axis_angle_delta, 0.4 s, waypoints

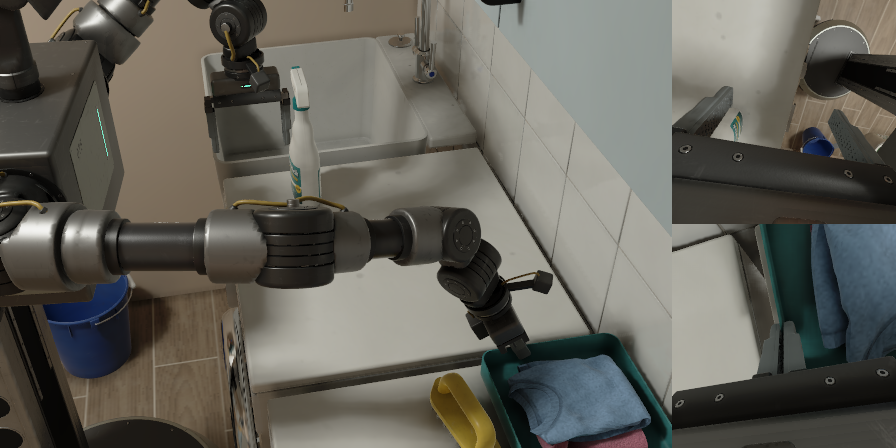R 787 -219 38, 47 6 -88, 11 -99 0, 3. L 376 99 254, 1 -13 -99, -99 -12 1, 110. Base. Camera 463 -1122 995, 3 79 -61, 100 -6 -3

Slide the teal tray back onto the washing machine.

right position: 0.1 -0.1 -0.3; rotation: -0.09 -0.74 0.66 0.4; gripper: 0.0
left position: 0.0 0.0 0.0; rotation: 0.16 -0.83 0.53 0.4; gripper: 11.0
base: 0.0 0.0 0.0
